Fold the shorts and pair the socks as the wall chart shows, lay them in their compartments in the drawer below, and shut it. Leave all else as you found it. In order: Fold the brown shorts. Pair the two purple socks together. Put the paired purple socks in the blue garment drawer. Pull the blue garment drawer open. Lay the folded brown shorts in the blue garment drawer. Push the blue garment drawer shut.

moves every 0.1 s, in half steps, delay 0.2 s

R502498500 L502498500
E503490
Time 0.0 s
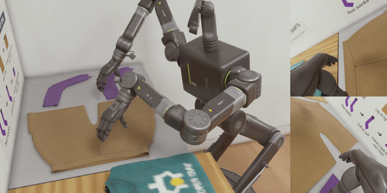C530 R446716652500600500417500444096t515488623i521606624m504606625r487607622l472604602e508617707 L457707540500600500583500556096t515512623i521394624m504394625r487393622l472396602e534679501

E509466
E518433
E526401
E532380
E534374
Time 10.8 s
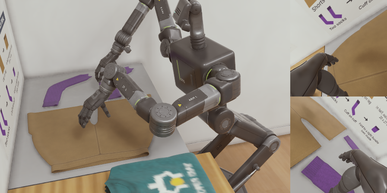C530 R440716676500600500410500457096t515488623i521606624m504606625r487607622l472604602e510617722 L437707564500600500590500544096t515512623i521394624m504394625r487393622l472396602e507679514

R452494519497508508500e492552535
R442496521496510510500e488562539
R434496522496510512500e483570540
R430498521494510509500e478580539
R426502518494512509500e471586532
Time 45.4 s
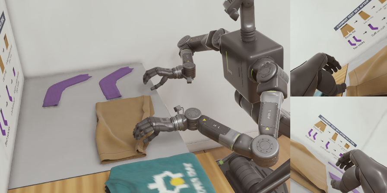C530 R494718653424562483439422486039t515520625i521574625m504574626r487575622l472576609e552704745 L484716541428567483565574515040t514480624i521426626m504426625r488426622l472424609e597709503

hold
hold
hold
L500498500
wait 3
R482486488502496496500t500498500i500502500m500502500r500502500l500502500 L502490500502500496500t501502500i500499500m500498500r500498500l500498500
R462474474504492490500 L502480498502500492500
R450468465504490486500 L502474494502500490500i500499500m500499500
R448466463504490484500 L504474492502500490500e494468488
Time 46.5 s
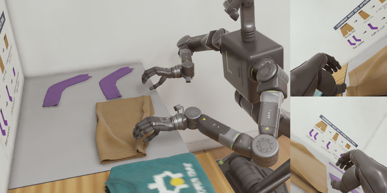C530 R490715651426565482437424483042t515519625i521575625m504575626r487576622l472578609e549703743 L484715541430569484568572516042t515482624i521425626m504424625r488424622l472422609e596708502

R450468467506488484500 L506470494502502490500
R456472469508486484500t500499500i500501500m500501500r500501500l501501500 L508468492504502488500
R464478472510480484500e468468488 L510466490504500486500
R470482472510476486500t500498500i500502500m500501500r500501500l500502500e474464492 L510466490504500486500t500501500i500499500m500499500r500499500l500499500
R470484470512474486500m500501500r500501500 L510466490502502484500
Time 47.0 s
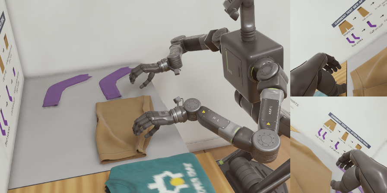C530 R478709642440577478429436470044t515518625i521576625m504577626r487577622l473579609e539697738 L486708539438577486575564517043t515482624i521425626m504424625r488424622l472422609e595700499

R474484466514472486500t501498500m500502500r500502500l500502500 L512468488502504484500t500502500i500498500m500498500r500498500l500498500
R478484462514472484500i500501500 L514470486502506484500
R483486460514472484500t500498500i500502500r500502500l500502500 L516470486502506484500t500502500i500498500m500498500r500498500l500498500
R487486458512472486500m500501500 L520470486502508486500i500498500
R491486456512472484500t500498500i500502500m500502500r500502500l500502500 L524470486502508486500t500502500i500498500m500498500r500498500l500498500
